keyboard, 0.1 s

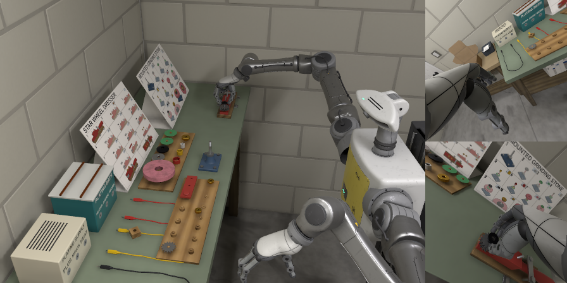R 54 1002 1951, -3 100 0, -99 -3 15, 25, tips 15 29 134, 26 71 136, 7 70 135, -11 46 61. L 136 881 782, 0 100 0, 100 0 2, 104, tips 9 10 133, 25 -112 135, 7 -113 135, -11 -113 131. Base. Camera 1083, 0 53 85, 100 0 0

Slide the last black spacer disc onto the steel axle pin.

R> f2 x15
